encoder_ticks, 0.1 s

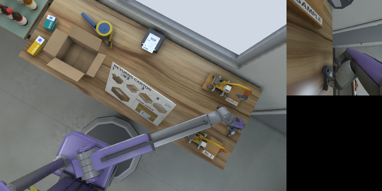R joints 47 88 311 -42 -57 10, 560 -734 39, -49 -33 -81, 56 -83 0, 22, tips 15 19 122, 16 76 123, 6 36 87, -8 32 78, -18 32 70. Torso joints 525. Base. Camera 387 -167 1416, 10 4 -99, 40 -92 1
2588,3044,311,1574,1405,2164,22,15,19,122,16,76,123,6,36,87,-8,32,78,-18,32,70,525,0,0,2048

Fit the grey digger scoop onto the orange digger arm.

2589,3042,311,1574,1406,2164,22,15,20,122,16,76,123,6,37,87,-8,32,77,-17,33,70,525,0,0,2048
